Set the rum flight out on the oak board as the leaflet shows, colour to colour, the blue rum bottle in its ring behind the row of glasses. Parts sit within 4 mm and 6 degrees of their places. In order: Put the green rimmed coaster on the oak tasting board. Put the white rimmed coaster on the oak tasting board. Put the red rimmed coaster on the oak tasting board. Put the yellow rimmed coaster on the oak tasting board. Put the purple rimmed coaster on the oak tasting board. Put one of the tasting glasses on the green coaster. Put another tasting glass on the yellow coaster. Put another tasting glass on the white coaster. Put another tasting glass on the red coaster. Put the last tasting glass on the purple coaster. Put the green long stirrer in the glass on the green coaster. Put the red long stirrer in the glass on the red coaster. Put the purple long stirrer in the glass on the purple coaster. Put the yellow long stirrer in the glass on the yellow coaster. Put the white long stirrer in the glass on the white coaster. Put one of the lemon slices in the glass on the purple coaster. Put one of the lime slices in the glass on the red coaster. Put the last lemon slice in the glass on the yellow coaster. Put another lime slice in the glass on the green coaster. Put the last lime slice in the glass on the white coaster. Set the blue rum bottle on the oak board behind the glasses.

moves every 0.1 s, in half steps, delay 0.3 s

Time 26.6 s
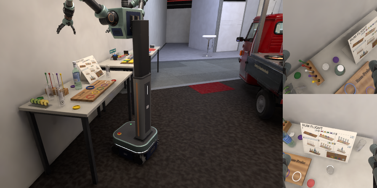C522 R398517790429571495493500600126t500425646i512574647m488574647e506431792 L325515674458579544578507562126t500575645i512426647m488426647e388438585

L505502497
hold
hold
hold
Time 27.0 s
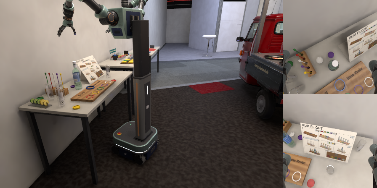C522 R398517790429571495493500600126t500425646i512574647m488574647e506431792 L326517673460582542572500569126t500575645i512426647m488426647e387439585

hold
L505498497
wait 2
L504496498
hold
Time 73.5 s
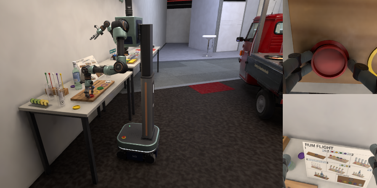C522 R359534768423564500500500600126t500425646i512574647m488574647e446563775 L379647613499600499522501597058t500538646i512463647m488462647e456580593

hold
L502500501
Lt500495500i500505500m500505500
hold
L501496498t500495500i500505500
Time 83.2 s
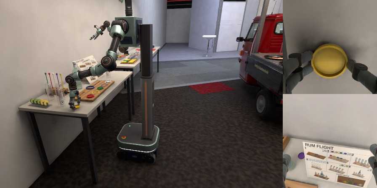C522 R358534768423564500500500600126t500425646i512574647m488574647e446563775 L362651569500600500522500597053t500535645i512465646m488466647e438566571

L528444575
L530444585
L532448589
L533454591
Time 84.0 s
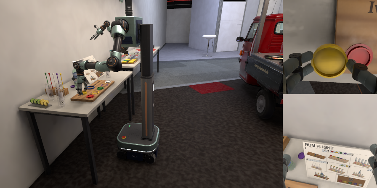C522 R359534768423564500500500600126t500425646i512574647m488574647e446563775 L373630600499600500522501597053t500535645i512465647m488466647e449571574

L532504601
L532522599
L531540590
L525550573
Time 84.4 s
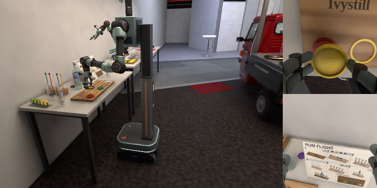C522 R359534768423564500500500600126t500425646i512574647m488574647e446563775 L380628622499600500522500597053t500535645i512465647m488466647e455582598

L518552552
L511544529
L507534513
L503516502
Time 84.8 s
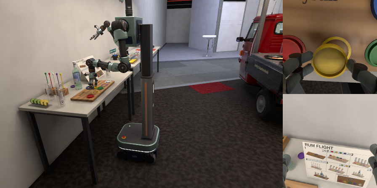C522 R359534769423564500500500600126t500425646i512574647m488574647e446563775 L385638638500600500522500597053t500535645i512465647m488466647e462584621

hold
hold
hold
hold
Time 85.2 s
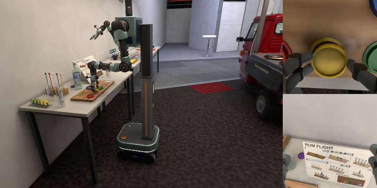C522 R359534768423564500500500600126t500425646i512574647m488574647e446563775 L385643640500600500522500597053t500535645i512465647m488466647e463584623

hold
L500500497
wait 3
L502504497
L502510494499500502500
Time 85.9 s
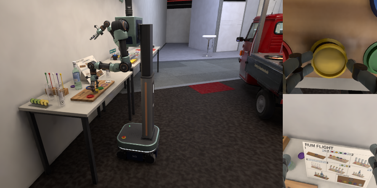C522 R359534768423564500500500600126t500425646i512574647m488574647e446563775 L385643640500600500522500597053t500535645i512465647m488466647e463584623

L502512494
L502510497
L501508498
L501508498t500492499i500507499m500507499
Lt500497500i500502500m500502500
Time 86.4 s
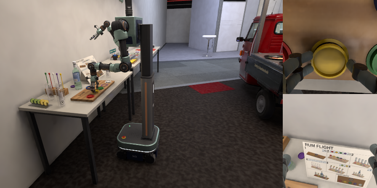C522 R359534768423564500500500600126t500425646i512574647m488574647e446563775 L385645639499600499522501597053t500535645i512465647m488466647e463584622

L501502498t500501500i500499500m500499500
Lt500502500i500498500m500498500
Lt500503500i500496500m500496500
Lt500504500i500495500m500495500
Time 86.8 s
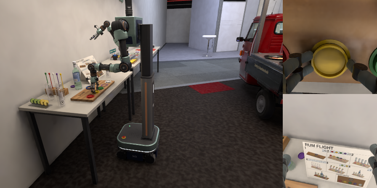C522 R359534768423564500500500600126t500425646i512574647m488574647e446563775 L385647639499600499522501597054t500536646i512465647m488466647e463584622

Lt500504500i500496500m500493500
hold
R503500500t500504500i500496500m500496500 L503496500t500501500m500497500
R506512505500502497500t500512500i500488500m500488500 L503482500m500499500
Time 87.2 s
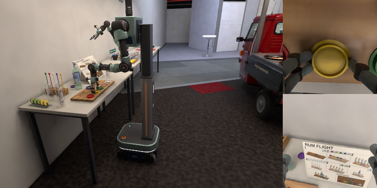C522 R359534769423564500500500600126t500425646i512574647m488574647e446563775 L385647639499600499522501597061t500540646i512461647m488463647e463584622

R513528513501506493500 L500466500
R520546520500510487500t500510499i500489499m500489499 L490450500501502506500
R526564528500512484500t500507499i500489499m500490499 L477436500504504511500
R528578535499512482500t500506500i500489500m500489500 L467424500506506515500
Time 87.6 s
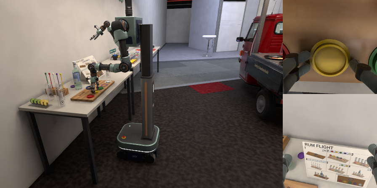C522 R359536769424566501501500600116t500432646i512566647m488566647e448564776 L385645639499600499522501597065t500542646i512460647m488459647e463584622

R530584536498514480500t500506500i500488500m500488500 L460412499505508519500
R528580535498514480500t500506500i500487500m500487500 L457406500506508522500
R525566530498512483500t500508500i500495500m500495500 L454406500507508521500
R517548521500510487500t500508500i500495500m500495500 L454406500507510521500
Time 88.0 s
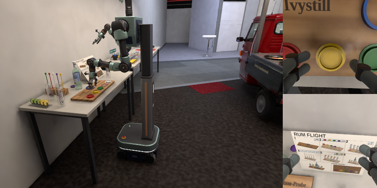C522 R364551776434574507510500600094t500442645i512553646m488553646e459566779 L379630639490599502526500597065t500542646i512460647m488459647e461584621

R511530511501506493500t500509500i500497500m500497500 L454406500507510521500
R508514503t500502500i500499500m500499500 L453406499508508522500
Rt500503500i500494500m500494500 L453406499510508523500
Rt500501500i500499500m500498500 L454404500510508523500
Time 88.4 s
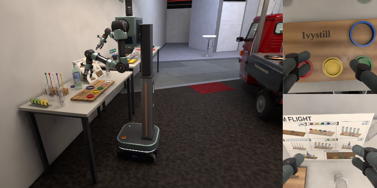C522 R369565782443581511518500598077t500450646i512544647m488545647e464568780 L369610640475596508532501595065t500542646i512460647m488459647e454584617

Rt500504500i500499500 L454406500510508523500
Rt500503500i500498500m500498500 L454406500510506523500
Rt500510499i500492499m500493499 L456406501510506523500
Rt500502500i500501500m500501500 L456404501511506521500
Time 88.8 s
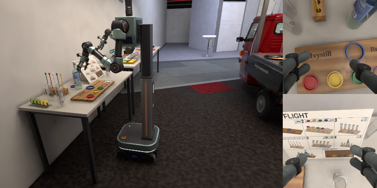C522 R369566783443582511519500598070t500454645i512541647m488541647e465568780 L358589640460590516538500593065t500542646i512460647m488459647e441583608

R503498500 L456406501510504520500
L456406501510502520500
L455406503508502519500
L455408503509504517500
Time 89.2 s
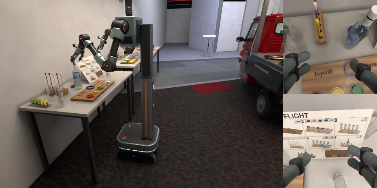C522 R369566783443582511519500598061t500460645i512538646m488538646e465567781 L347569640446581525542500591065t500542646i512460647m488459647e426577599

L458410502508504516500
L462418500506502515500
L469430501506500512500
L477450500505500509500
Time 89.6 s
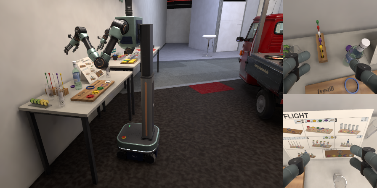C522 R369566783443582511519500598066t500458645i512541646m488541646e465567781 L337548641437571531544500590065t500542646i512460647m488459647e412569596

L486468502
L494484501
L500492500500500503500
hold
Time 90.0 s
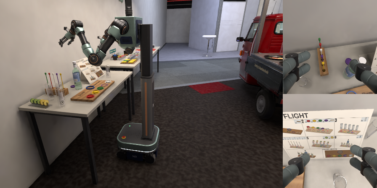C522 R369566783443582511519500598066t500458645i512541646m488541646e465567781 L330535642432565533544500590065t500542646i512460647m488459647e405563597

hold
hold
hold
R501498498
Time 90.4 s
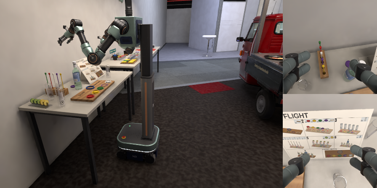C522 R369566783443582511519500598067t500458645i512541646m488541646e465567781 L329534642431564534544500590065t500542646i512460647m488459647e404563597

hold
R501498498
hold
hold
B500500501
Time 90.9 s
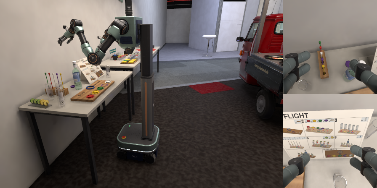C522 R369566783443582511519500598067t500458645i512541646m488541646e465568780 L329534642431564534544500590065t500542646i512460647m488459647e405563597

B501500506
B502501516
B504502528
B505502539
B507502549
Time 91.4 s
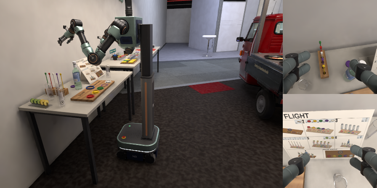C522 R368566781443582510517500598067t500458645i512541646m488541646e462568780 L330534640431564533543500590065t500542646i512460647m488459647e406563596

B508503558
B509504565
B509504570
L505498497 B509505575
